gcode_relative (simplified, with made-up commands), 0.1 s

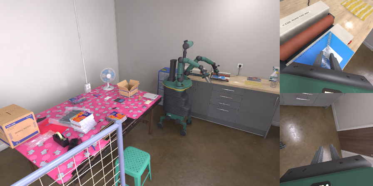R 493 -161 1071, 61 -3 -79, 79 -3 61, 26. L 562 515 994, 46 29 -84, 54 -84 0, 26. Base. Camera 693 -2520 1865, -47 78 -41, 86 51 0

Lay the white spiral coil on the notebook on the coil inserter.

T2 G91 G1 X0.0 Y0.0 Z0.0 A0.0 B0.0 C0.0 S32.3
